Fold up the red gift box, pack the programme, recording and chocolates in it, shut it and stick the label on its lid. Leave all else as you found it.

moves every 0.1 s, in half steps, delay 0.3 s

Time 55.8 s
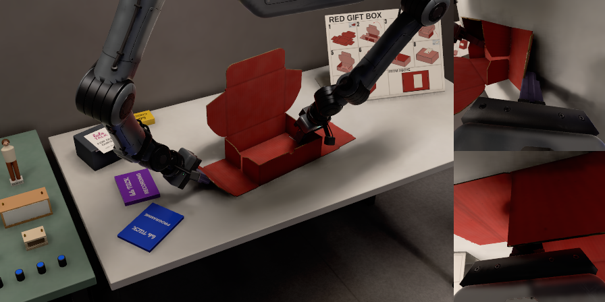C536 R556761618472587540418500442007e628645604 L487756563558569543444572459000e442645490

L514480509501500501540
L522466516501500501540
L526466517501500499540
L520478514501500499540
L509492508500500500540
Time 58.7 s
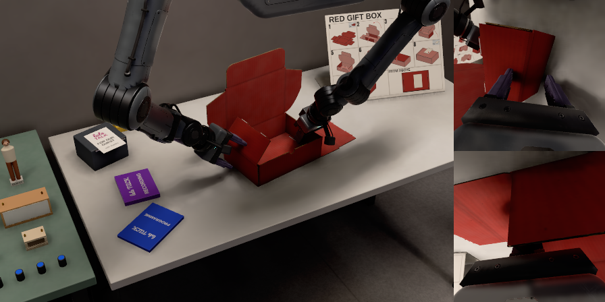C536 R556761618472587540418500442007e629645604 L507745578560567544446574461066e449649492

L508494506494500511497
L516490515486502520491
L522494518483502526500
L519502518481500530486
L519510515478498530500
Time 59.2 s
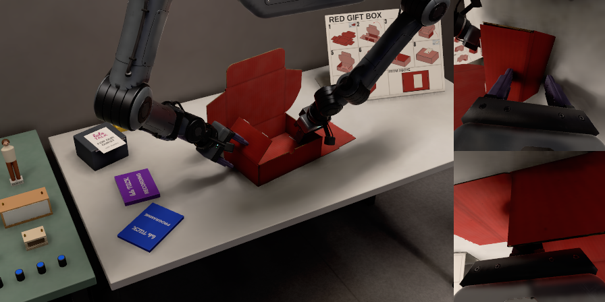C536 R556761618472587540418500442007e629645604 L509745578556572541442570458066e450650492

L515516514478500530500
L511526509478500533500
L504534504477500534500
L499538501478500533500
L493536498482498532495
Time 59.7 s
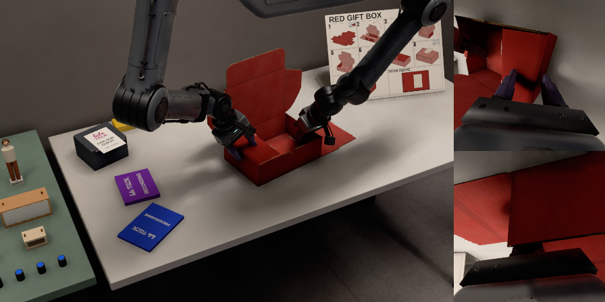C536 R556761618472587540418500442007e629645604 L514747583535590525426543448052e458654497

L489530496494498532500
L486522499508500533492
L483518499516498534500e469502559
L482516500519496531497
L483516502521496530500
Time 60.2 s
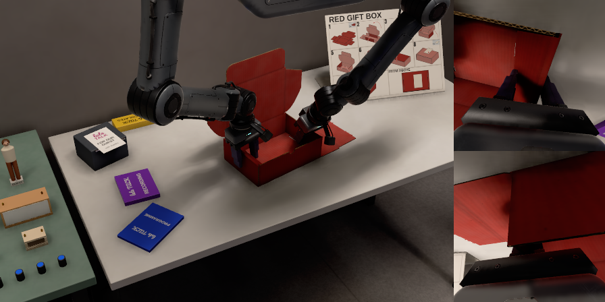C536 R556761618472587540418500442007e628645604 L514755583505599513419512443044e463659510

L486514502524498530495
L486508499525498526500
L486504499526498520500
L489502499516500512500
hold
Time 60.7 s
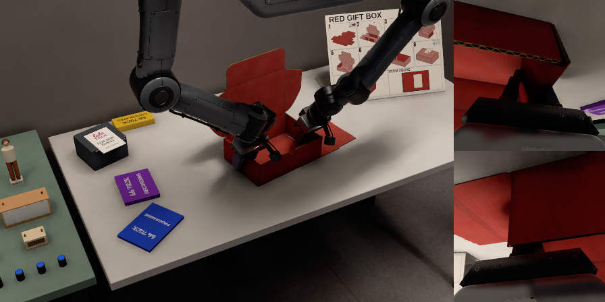C536 R556761618472587540418500442007e628645604 L510759584477592533418501442037e461660526

hold
L490502498499498501472
hold
R496516498501498501500
hold
R499516499
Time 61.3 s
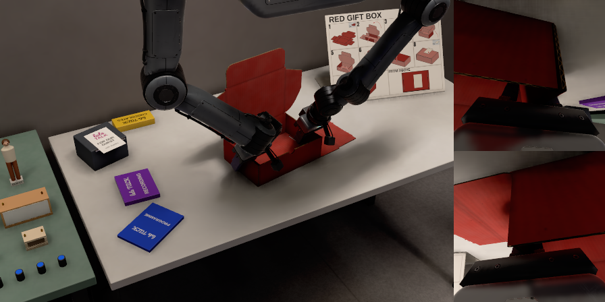C536 R556761618472587540418500443007e628645604 L510759584471586542418501442037e465660530

hold
hold
hold
L499502501
hold
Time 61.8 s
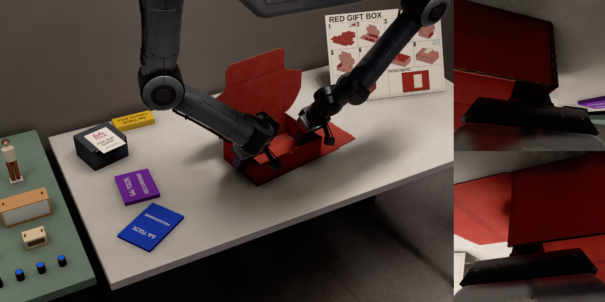C536 R556761618472587540418501442007e628645604 L509759584472586542419502442017e464660529

L499500501
hold
hold
L500500500
hold
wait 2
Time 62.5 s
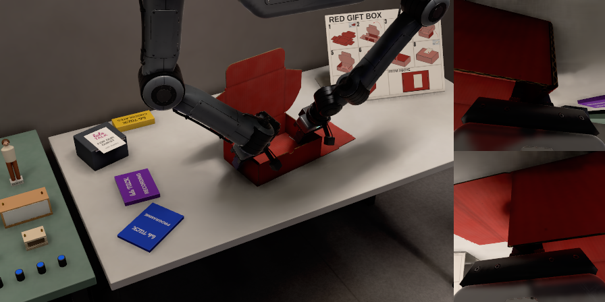C536 R556761618472587540418500442007e628645604 L509759584471586542419501442016e464660529

L501498501
L501496501
L501500501
L500504500
L501500501
L501496501
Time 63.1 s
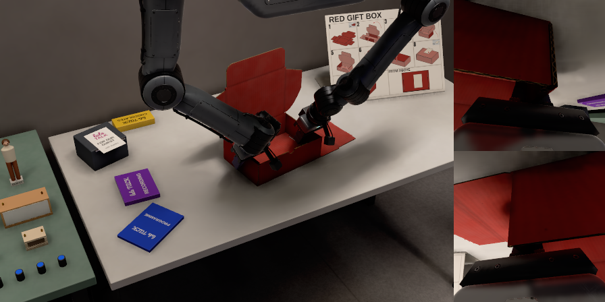C536 R556761618472587540418500442007e628645604 L509758584471586541419500442016e464660530

hold
L501500501
L501502501
L501502501
hold
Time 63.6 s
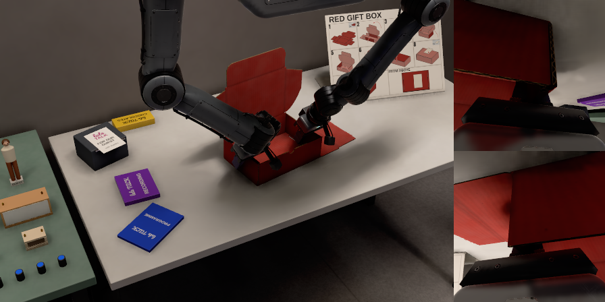C536 R556761618472587540419500442007e628645604 L509758584471586541419500442015e464660530

L501500501500500500490
hold
hold
hold
hold
